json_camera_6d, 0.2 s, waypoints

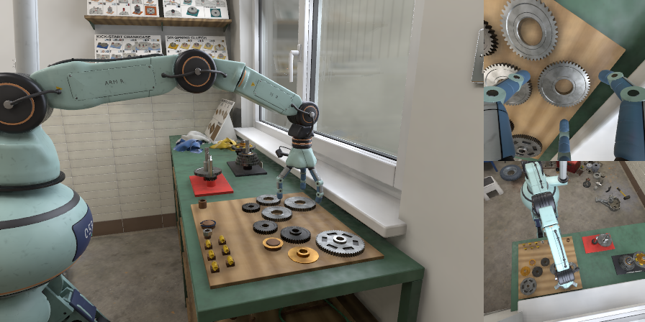R 185 101 980, 2 97 26, 98 -7 20, 118, tips 0 -67 147, 58 33 147, -58 33 147. Base. Camera 403, -2 -97 -26
{"arm": {"position": [0.185, 0.101, 0.980], "rotation": [-0.212, -0.249, 0.945, 0.977, -0.075, 0.200], "gripper": 0.118, "thumb": [0.000, -0.067, 0.147], "index": [0.058, 0.033, 0.147], "middle": [-0.058, 0.033, 0.147]}, "base": [0.000, 0.000, 0.000]}

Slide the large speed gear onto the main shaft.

{"arm": {"position": [0.185, 0.129, 0.987], "rotation": [-0.216, -0.248, 0.945, 0.976, -0.078, 0.202], "gripper": 0.094, "thumb": [0.000, -0.054, 0.147], "index": [0.043, 0.024, 0.147], "middle": [-0.042, 0.024, 0.147]}, "base": [0.000, 0.000, 0.001]}
